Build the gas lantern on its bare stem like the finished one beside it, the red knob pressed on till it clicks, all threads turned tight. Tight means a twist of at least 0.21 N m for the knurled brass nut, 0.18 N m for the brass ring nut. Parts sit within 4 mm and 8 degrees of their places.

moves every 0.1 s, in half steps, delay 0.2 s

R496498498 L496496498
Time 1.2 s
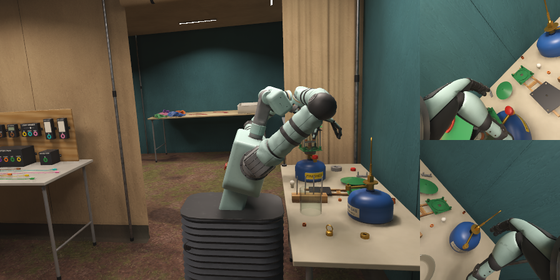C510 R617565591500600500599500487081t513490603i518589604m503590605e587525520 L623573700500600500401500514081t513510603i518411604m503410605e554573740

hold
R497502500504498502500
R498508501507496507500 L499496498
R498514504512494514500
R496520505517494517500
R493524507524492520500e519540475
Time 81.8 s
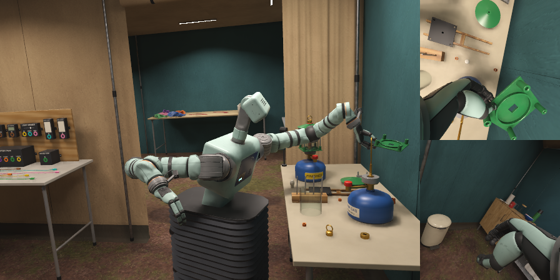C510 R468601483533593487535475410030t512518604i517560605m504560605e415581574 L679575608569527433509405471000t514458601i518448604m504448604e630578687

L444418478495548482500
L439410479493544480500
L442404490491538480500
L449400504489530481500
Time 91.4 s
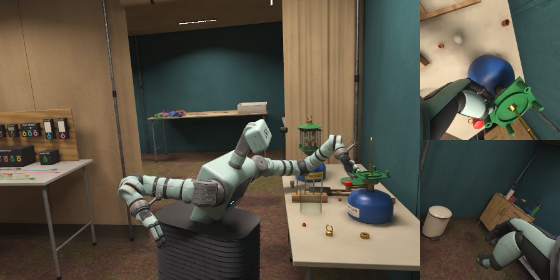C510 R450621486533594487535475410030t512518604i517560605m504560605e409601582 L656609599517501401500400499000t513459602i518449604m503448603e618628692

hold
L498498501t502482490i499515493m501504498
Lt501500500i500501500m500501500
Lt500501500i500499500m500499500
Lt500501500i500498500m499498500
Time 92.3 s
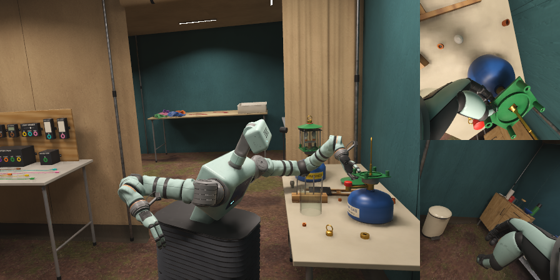C510 R450621486533594487535475410030t512518604i517560605m504560605e409601582 L656609599517501401500400499004t513462602i518446604m503446604e618628693

Li500497501m501499501
Lt500506501i500501500m501501501
L497496502t500503501m501502501
L495496506i500503500m500502500
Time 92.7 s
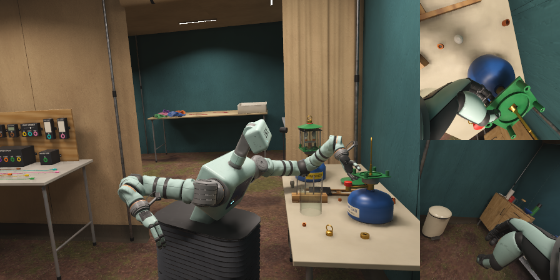C510 R450621486533594487535475410030t512518604i517560605m504560605e409601582 L656609599517501401500400499019t513474604i518442605m503443605e618628692

L492496513t500501500
L490496517i500501500
L486496522
L482498527
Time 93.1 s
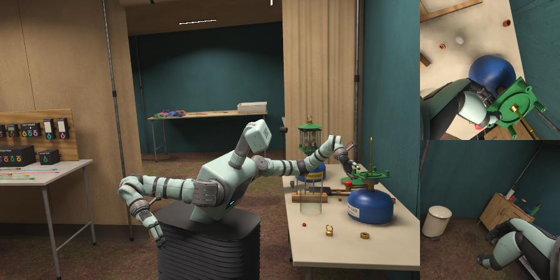C510 R450621486533594487535475410030t512518604i517560605m504560605e409601582 L655609601517501402500400499019t513476605i518445605m503445605e617628695

L485496527
L487496524
L489496515
hold
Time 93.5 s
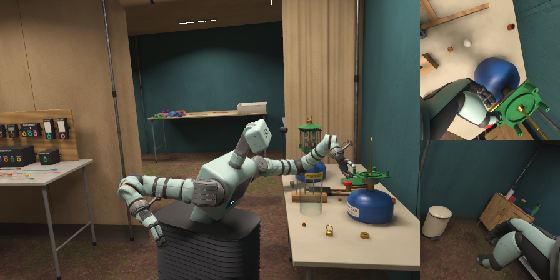C510 R450621487533594487535475410030t512518604i517560605m504560605e409601582 L652609607517501402500400499019t513476604i518445605m503445605e614628701

L498498504
hold
L498496501
hold
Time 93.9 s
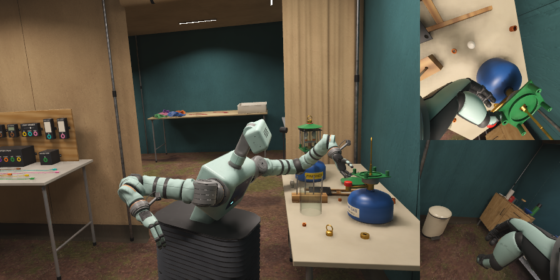C510 R450621486533594487535475410030t512518604i517560605m504560605e409601582 L651609608517501401500400499019t513476604i518445605m503445605e614628702

hold
hold
L504496499
L513494498
L522492497
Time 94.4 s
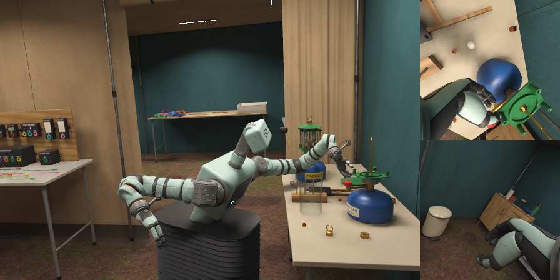C510 R450621486533594487535475410030t512518604i517560605m504560605e409601582 L651609608517501401500400499019t513476604i518445605m503445605e614628701

L528492495
L533490494
L534490493
L530490494
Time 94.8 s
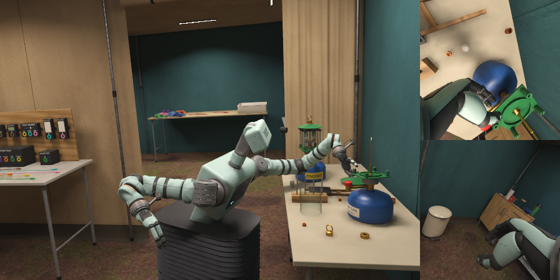C510 R450621486533594487535475410030t512518604i517560605m504560605e409601582 L658608607517501401500400499019t513476604i518445605m503445605e616627697

L522492497
L514492500
L509496499
L503496498
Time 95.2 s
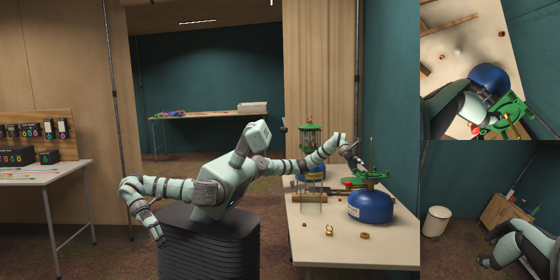C510 R450621486533594487535475410030t512518604i517560605m504560605e409601582 L664607606517501401500400499019t513476604i518445605m503445605e618626694

L499496496
L498496494
hold
L499496498
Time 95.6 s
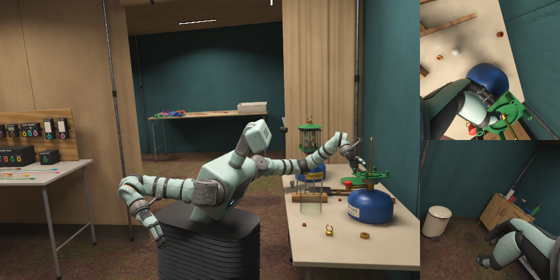C510 R450621486533594487535475410030t512518604i517560605m504560605e409601582 L664607604517501401500400499019t513476604i518445605m503445605e619626692

L499496498
L498498497
hold
Lm500499501
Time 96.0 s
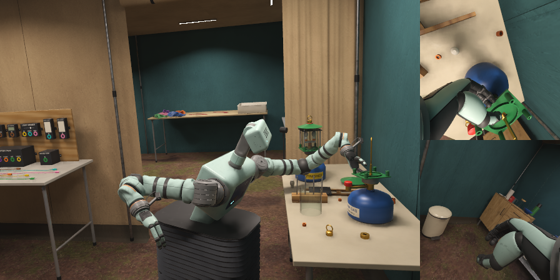C510 R450621487533594487535475410030t512518604i517560605m504560605e409601582 L664607604517501401500400499019t513476604i518445605m503445605e619626692

hold
L498496504
L499496508m500498501
L498496514m500499500
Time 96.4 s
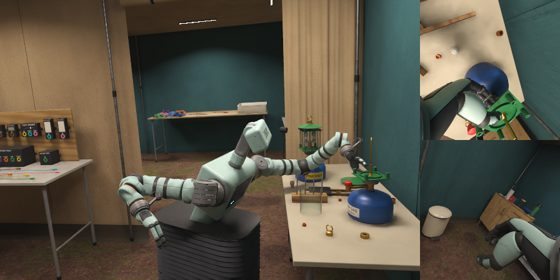C510 R450621487533594487535475410030t512518604i517560605m504560605e409601582 L664607604517501401500400499019t513476604i518445605m503445605e619626692

L498496518
L497496517
L496496512e499510498
L497498507e502516489
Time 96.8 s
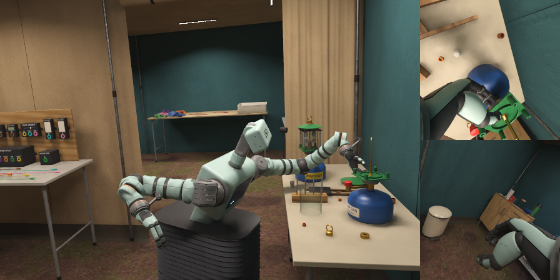C510 R450621487533594487535475410030t512518604i517560605m504560605e409601582 L664606607517501401500400499019t513476604i518445605m503444605e618626694

L500498503m500501500e504514488
hold
hold
hold
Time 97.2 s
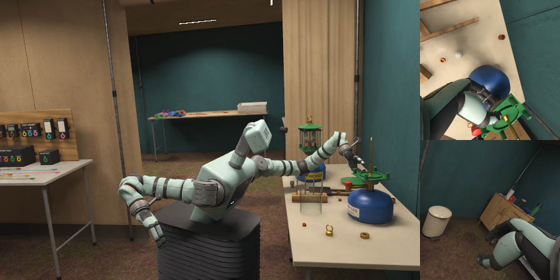C510 R451621486533594487535475410030t512518604i517560605m504560605e409601582 L664607608517501401500400499019t513476604i518445605m503445605e618628693

hold
hold
L497498500
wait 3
R497492502 L497490502
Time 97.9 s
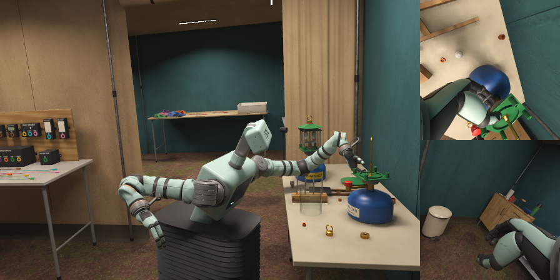C510 R450621486533594487535475410030t512518604i517560605m504560605e409601582 L664607608517501401500400499019t513476604i518445605m503445605e618628693

R495478503499500498500e489480498 L495472503499500498500e493476500
R494462502e479460498 L493452505e486452500
R492450503499500498500e475446496 L491438504499500498500e484440499
R495450503e477448492 L494444502e488444494
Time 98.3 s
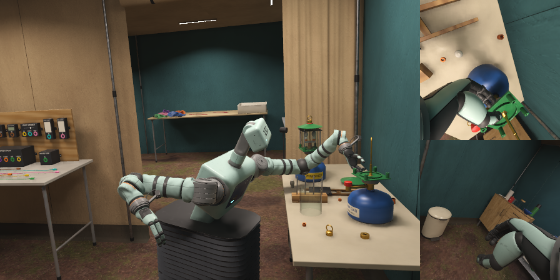C510 R450616487533593486534474410030t512518604i517560605m504560605e407597582 L664600608517500401499400500019t513476604i518445605m503445605e617622694

R500454500e476456490 L500456500e487450492
R502458499e475460486 L503462498e486454490
R502458499e475462486 L502462499e487464482
R502462499e477462484 L500468500e488476472
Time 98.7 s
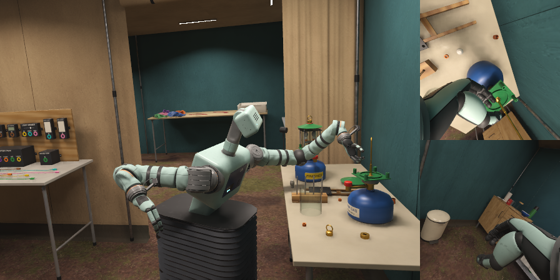C510 R450606487534593486534474410030t512518604i517560605m504560605e402587581 L663590608517500401499400500019t513476604i518445605m503445605e614610693

R502474499501500502500e478466486 L502484499501500502500e485484471
R502490499e486480488 L503498498e490494478
Re495494493 L502504499
hold
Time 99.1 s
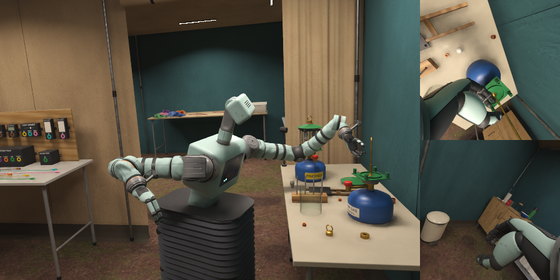C510 R450600486533593487535475410030t512518604i517560605m504560605e397581578 L664586608516500401499400500019t513476604i518445605m503445605e611606688

hold
hold
R514500502t500497500i500503500m500503500e499510488 L479498512t500503500i500497500m500497500
R536506499500500497500t500491500i500509500m500509500e499524471 L459506519501498502500t500506500i500495500m500494500
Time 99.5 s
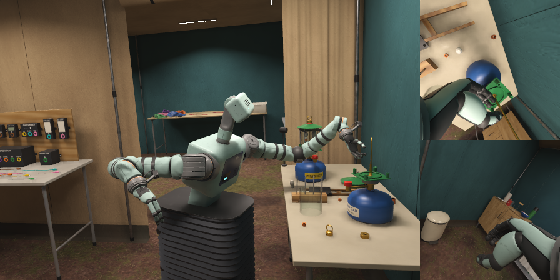C510 R451601486533594487535475410030t512518604i517560605m504560605e397581578 L664587608517501401500400499019t513476604i518445605m503445605e611607688

R553526495506504488500t500490500i500510500m500510500e500556458 L446522513496490515500i500495500m500495500
R564550494514508478500e506592449 L436538506491482528500
R575566492518508470500e519614443 L428548499489478537500
R579574491522508465500e525598448 L426552495487474541500
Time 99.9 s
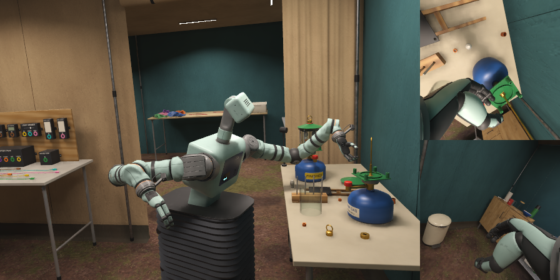C510 R462607486541591491530477407048t512510604i517570605m503570605e398594570 L653592610525500403510401503029t513482604i518440605m503440605e606613696

R586572494525506466500e524572454 L428554494486472544500e477526516
R590566500528502466500e526560453 L429550496486474544500e464542525
R598558505529498468500e531554447 L427544504486474544500
R601548508530496469500e534550444 L427530514486472544500
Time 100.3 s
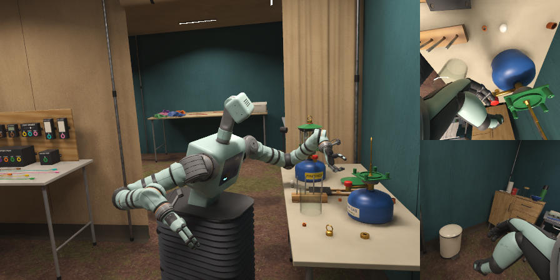C510 R482624484563577505521489403050t512508604i517571605m503571605e403613560 L638605609544502410539409517030t513482604i518439605m503440605e598622704

R604540513532492473500e540546438 L431510531488472545500
R606532516532488475500e546542434 L440486544488472545500
R609524517530482479500e550536429 L455470551486472544500
R610520518528480481500 L467460554488472542500
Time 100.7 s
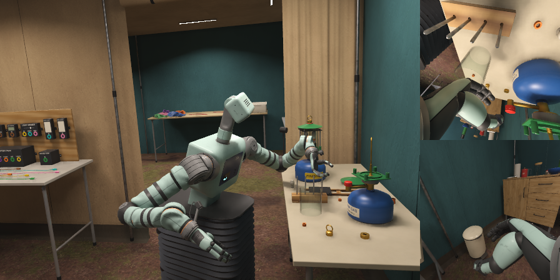C510 R507633488577559526527507404050t512508604i517571605m503571605e412623547 L624608616561511422560429537030t513482604i518439605m503440605e590624713

R611516520526476484500 L476452553489472544500
R614510523522472490500 L479446551486472544500
R615504525517470493500e584516417 L485444549486470544500
R612502524514468495500e594516422 L488444550488470542500
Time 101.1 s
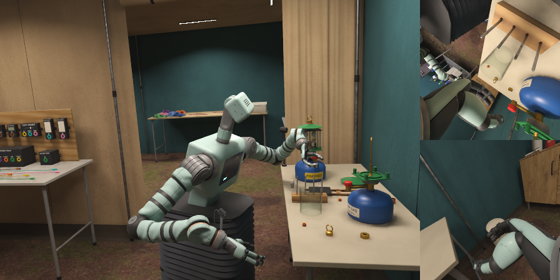C510 R532637493575542550546522414050t512508604i517571605m503571605e426629529 L619599628571526435569455557030t513482604i518439605m503440605e585615724

R613500526509466499500e603508428 L492444547487470541500
R614498528502466503500e614502433 L493444546485470542500
R615496532496466505500e620498441 L493444549485470542500
R613496533490466507500e627496451 L493448549487470541500
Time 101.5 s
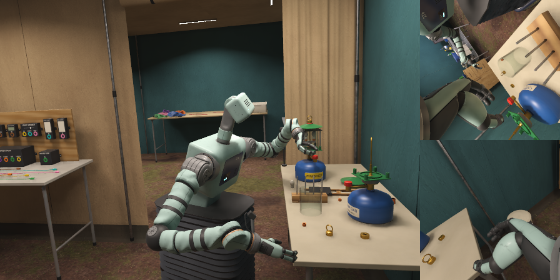C510 R558638500560537571566528430050t512508604i517571605m503571605e449631514 L617588638573545449563483576030t513482604i518439605m503440605e581606731

R613494536484470509500e630492463 L492450552487468541500
R612496539479472508500e632488476 L491454553487468541500
R611494544474474508500e631482489 L489456554486468539500
R609494548471478508500 L487460555486468539500
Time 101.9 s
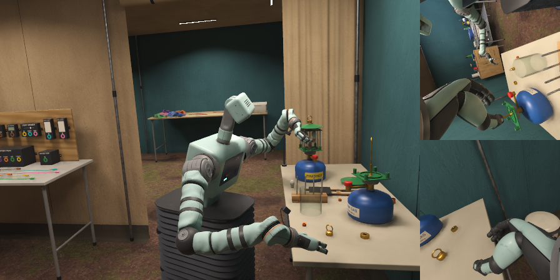C510 R583638508539548579580526445050t512508604i517571605m503571605e477629505 L615578650567563460544509589030t513482604i518439605m503440605e577600736

R608494554467480506500 L484466557486468539500
R606496558463484506500 L484470557487468538500
R601496564462488505500 L483474560486466536500
R596496572460492501500 L482476561485466537500
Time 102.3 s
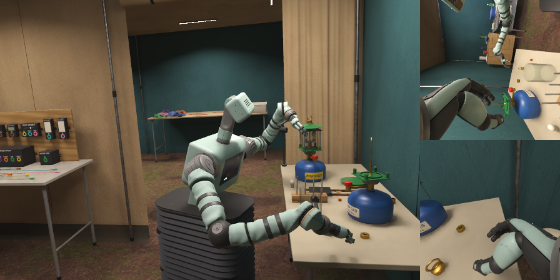C510 R607639519523567570586519453050t512508604i517571605m503571605e504624507 L612571663555577468515528595030t513482604i518439605m503440605e570597740

R591500575458494500500 L479480561485466537500
R584504575462496497500 L477486562486464536500
R569510564469500497500 L475490562485464535500
R550516548477500499500 L475492562485464535500
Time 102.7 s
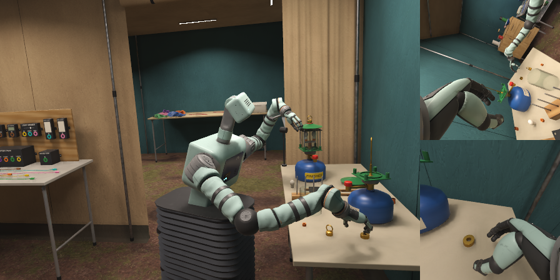C510 R628640535519585548589506454050t512508604i517571605m503571605e526619517 L607568677539587471480539590030t513482604i518439605m503440605e561596744

R529516528489500498500 L473494560484464533500
R512514514 L472498561484462533500
R503508505 L472504561484462533500
L470506562483460531500
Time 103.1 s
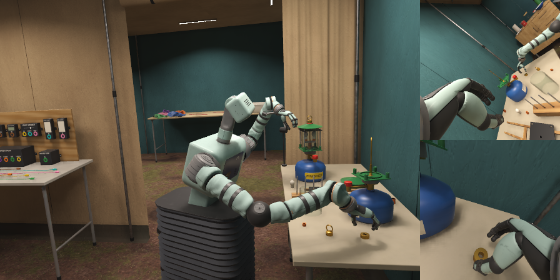C510 R636644541520590539589500454050t512508604i517571605m503571605e533618524 L602568691524592469446540574030t513482604i518439605m503440605e548597748

R498498501 L470510565485460530500
L469512563483460529500e432504501
R497498500 L469516563484460526500
L467518564484458526500
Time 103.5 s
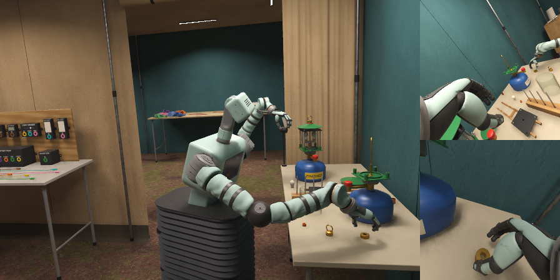C510 R636645542520590539589500454050t512508604i517571605m503571605e533618524 L595571705513591462418532548030t513482604i518439605m503440605e531597749

L464520564484456526500
L464522564483458524500
L462526565484456523500
L462528565485454520500e435502477
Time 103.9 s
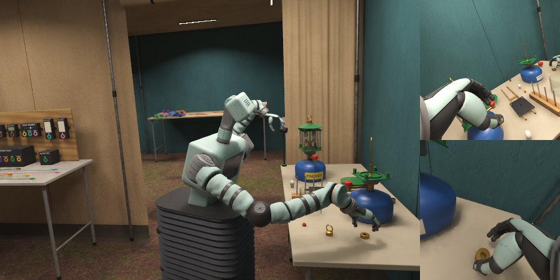C510 R636645542520590539589500454050t512508604i517571605m503571605e533618524 L588576719510588453403518514030t513482604i518439605m503440605e513597747

L462528568484454519500e441506475
L460528569484454519500e446502474
L457528571484454516500
L455530572485452513500
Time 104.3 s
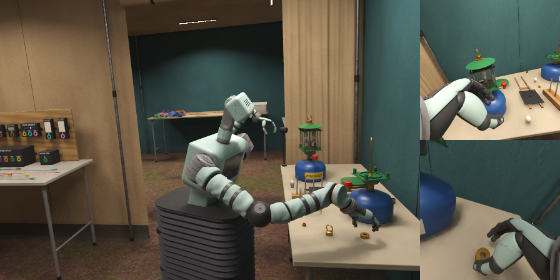C510 R636645542520590539589500454050t512508604i517571605m503571605e533618524 L580583734515583446403503478030t513482604i518439605m503440605e499598741

L455532575486450512500
L453534576488450511500e463510472
L450536579489452508500e473516475
L453536579489454505500e476518476
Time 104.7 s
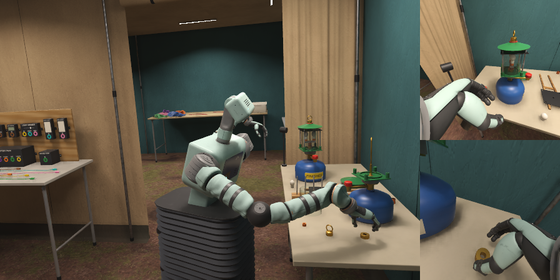C510 R636645542520590539589500454050t512508604i517571605m503571605e533618524 L571590751529578444418489443030t513482604i518439605m503440605e488600734

L458532569491460504500e486516483
L466526556492468503500
R497496500 L477518538496478501500
L485510520500488500500
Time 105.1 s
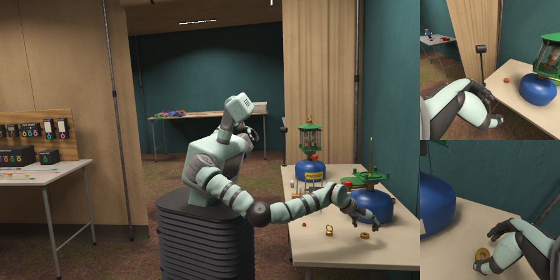C510 R636645542520590539589500454050t512508604i517571605m503571605e533618524 L562598767543574448439481423030t513482604i518439605m503440605e484603730

L491504508500494500500
hold
hold
hold
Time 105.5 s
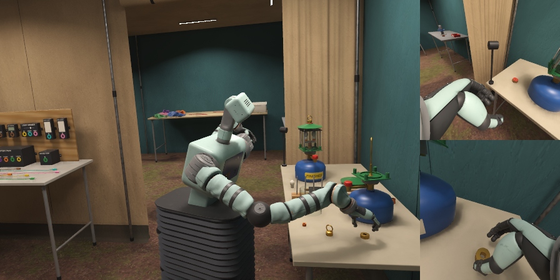C510 R636645542520590539589500454050t512508604i517571605m503571605e533618524 L560600770546574450444480419030t513482604i518439605m503440605e484604729

hold
hold
R497496500 L499494498
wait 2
R497496500
hold
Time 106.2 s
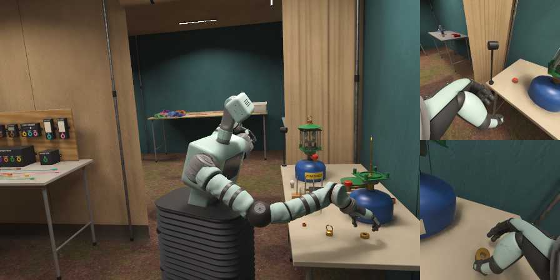C510 R636645542520590539589500454050t512508604i517571605m503571605e533618524 L561600770546574450444481419030t513482604i518439605m503440605e484604729

hold
R497506500
R497516500
R499524498
R498528497
R496524498498500501500
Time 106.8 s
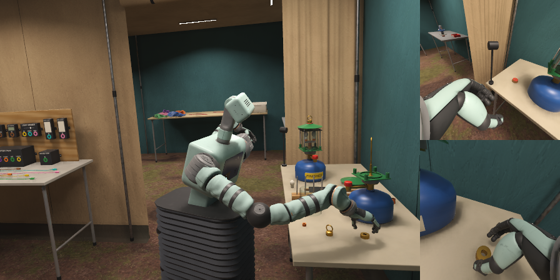C510 R636648542520590539589500454050t512508604i517571605m503571605e533620525 L561600770546574450444481419030t513482604i518439605m503440605e484604729

R497512500
R499504498
hold
hold
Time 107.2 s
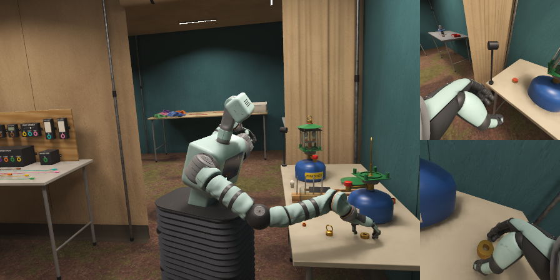C510 R636653541520590539589500454050t512508604i517571605m503571605e533621526 L561600770546574450444481419030t513482604i518439605m503440605e484604729

Rt500504500i500497500m500498500
Rt500506500i500495500m500495500
Ri500495500
Rt500505500i500495500m500495500
Rt500504500i500495500m500496500
Rt500504500i500495500m500496500
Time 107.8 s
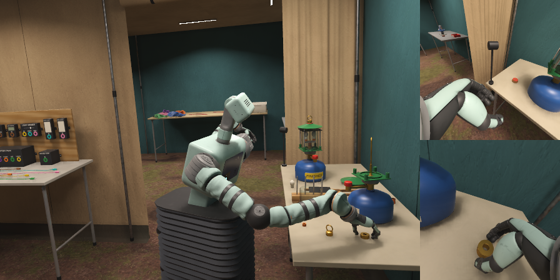C510 R636653541520590539589500454041t512513604i517566605m504567605e533621526 L561600770546574450444481419030t513482604i518439605m503440605e484604729

Ri500495500m500496500
Rt500503500i500495500m500496500
Rt500503500i500495500m500496500
Rt500503500i501500500m500496500
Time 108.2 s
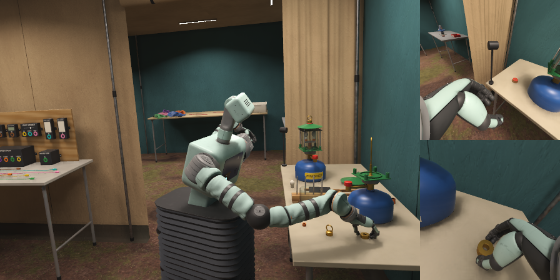C510 R636653541520590539589500454032t512517604i517560605m504562605e533621526 L561600770546574450444481419030t513482604i518439605m503440605e484604729

Rt500499500m500496500
Rm500496500
Rt501506499i500495499m500499500
Rt501513497i499491498m500499499
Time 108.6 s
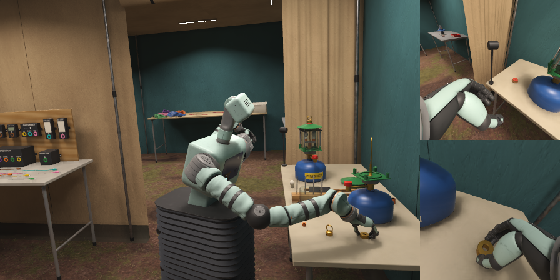C510 R636653541520590539589500454029t512517604i518560605m504558605e533621526 L561600770546574450444481419030t513482604i518439605m503440605e484604729

R497494500t502518496i499488498m500497499
R493478497i499490497
R490456492t501516496i499489497m500495498
R479436483502502499500t501513497i500490497m500495498
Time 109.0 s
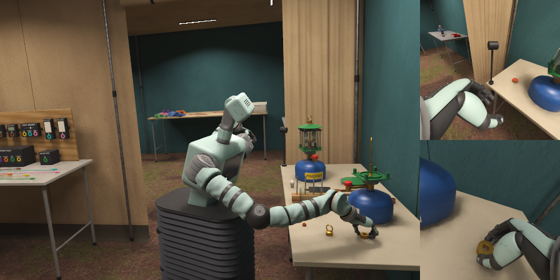C510 R636652541520590539589500454026t513520604i518558605m504558605e533621525 L561600770546574450444481419030t513482604i518439605m503440605e484604729

R467422474502504499500t501511498i500491498m500496499
R458414464500506500500t501513497i500490498m500496499
R450410457500508500500t501515496i499490497
R446408454500508500500t501516496i499489497m500495498
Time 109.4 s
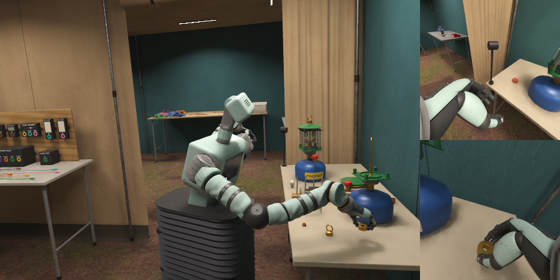C510 R631638537521590538588500452026t512519604i518557605m503558605e529616518 L561600770546574450444481419030t513482604i518439605m503440605e484604729

R445410453500508500500
R444410451501510502500 L497498500
R444410451501510502500
R444410451500510500500t502515496m501492498
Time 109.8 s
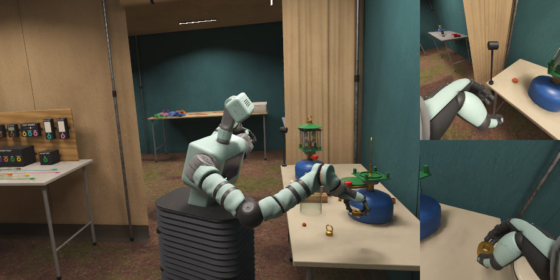C510 R620619526524590537584499446023t512521604i518554605m503559605e521608508 L561600770546574450444481419030t513482604i518439605m503440605e484604729

R445410453500510500500
R445410453500510500500
R445410453501510502500
R444410454501510502500
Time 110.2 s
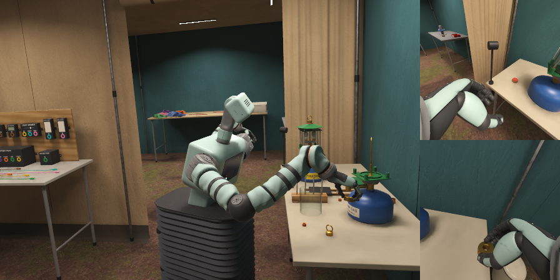C510 R608599516527590535579499439023t513521604i518554605m503559605e514597501 L561600769546574451444481419030t513482604i518439605m503440605e484604729

R444412454500510500500
R445412453500510500500
R445412453498510501500
R446412454498508501500
